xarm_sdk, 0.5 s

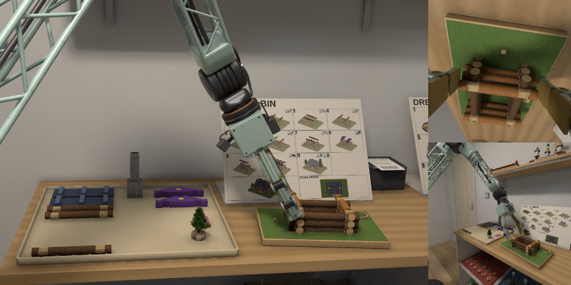R 525 -682 893, -8 -50 -86, 99 -16 0, 129. Base. Camera -664 -278 1355, 95 -17 -25, -17 -98 3
arm.set_servo_cartesian([524.7, -681.5, 892.7, -179.9, 30.1, 81.1])
arm.set_gripper_position(623)
base.move(0.0, 0.0, 0.0)

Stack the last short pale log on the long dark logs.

arm.set_servo_cartesian([524.6, -680.4, 889.5, -179.9, 30.1, 81.1])
arm.set_gripper_position(590)
base.move(0.0, -0.1, 0.0)
